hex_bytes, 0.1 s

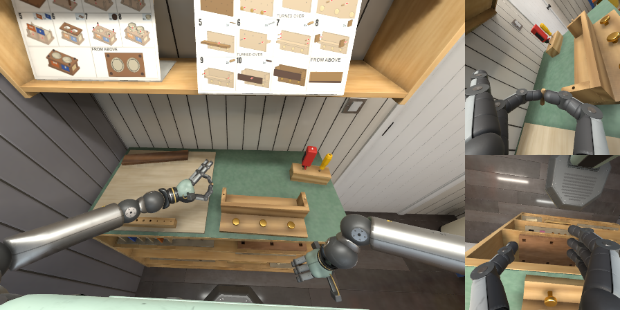R 287 743 116, 0 100 -1, -99 -1 -16, 83, tips 0 -51 145, 23 50 147, 0 49 147, -23 50 147. L -85 604 399, 86 21 47, 13 80 -59, 2, tips 0 12 129, 23 -91 139, 0 -8 130, -23 -92 138. Base. Head 2 47. Camera 1643, 0 73 68, 100 0 0

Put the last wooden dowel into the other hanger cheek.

8008008008008008005708008008008008008008008008008008008007FB80D8118487F5725FFF800800800800800800800800800800800800800800800800800
